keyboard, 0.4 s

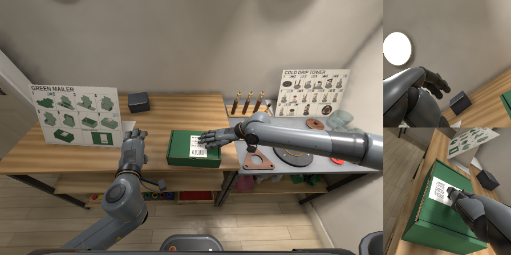R 132 565 367, -1 100 -1, -93 0 36, 28, tips 58 103 74, 33 143 96, 6 152 102, -22 142 99. L -176 446 301, -10 76 64, 13 65 -75, 70, tips 17 -4 124, 28 -90 125, 6 -90 125, -16 -90 121. Base. Head 0 49. Camera 1436, 0 75 66, 100 0 0

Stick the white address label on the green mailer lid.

R> d13 r38 s7 e1 x4 middle 0 3 -4 ring 0 2 -2 L> z10 thumb 0 4 0 index 0 -4 0 middle 0 -4 0 ring 0 -4 0
